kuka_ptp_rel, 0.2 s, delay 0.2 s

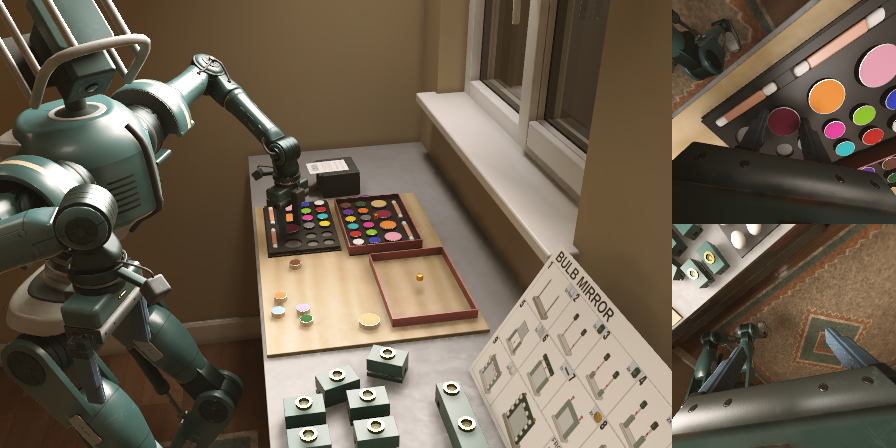R joints 26 100 -6 111 -74 105 -159, 322 -451 319, 0 0 -100, 0 -100 0, 110. L joints 48 95 -80 121 -105 61 4, 280 428 39, 0 0 -100, 44 90 0, 43. Torso joints 372. Base. Camera 754 -1053 878, -20 86 -48, 98 21 -3

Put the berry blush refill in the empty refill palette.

L: PTP_REL {A1 0.03, A2 0.09, A3 0.07, A4 0.06, A5 0.07, A6 0.05, A7 -0.01}
L: GRIP(57.6)
